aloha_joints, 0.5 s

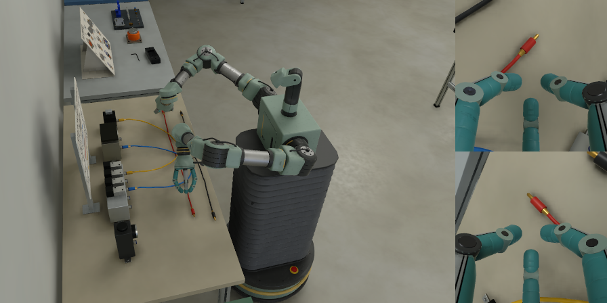R joints 118 53 -133 102 -146 113 94, 499 -503 76, 7 -64 -76, -7 76 -64, 24, tips 0 -20 147, 17 10 147, -17 10 147. L joints 106 1 -114 88 -135 136 113, 494 94 75, 8 64 -76, 9 76 64, 24, tips 0 20 146, 17 -10 147, -17 -10 146. Torso joints 299. Base. Camera 725 1286 1400, -24 -70 -67, -96 27 6
[1.848, 0.024, -1.982, 1.536, -2.352, 2.370, 1.969, 0.17, 0.000, 0.020, 0.146, 0.017, -0.010, 0.147, -0.017, -0.010, 0.146, 2.066, 0.921, -2.327, 1.778, -2.551, 1.967, 1.638, 0.17, 0.000, -0.020, 0.147, 0.017, 0.010, 0.147, -0.017, 0.010, 0.147, 0.299, 0.000, 0.000, 0.000]

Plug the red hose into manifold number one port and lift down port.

[1.835, 0.056, -1.994, 1.564, -2.314, 2.386, 2.055, 0.17, 0.000, 0.020, 0.146, 0.018, -0.010, 0.147, -0.018, -0.010, 0.146, 2.047, 0.923, -2.330, 1.767, -2.537, 2.014, 1.691, 0.17, 0.000, -0.020, 0.147, 0.018, 0.010, 0.147, -0.018, 0.010, 0.147, 0.299, 0.000, 0.000, 0.001]
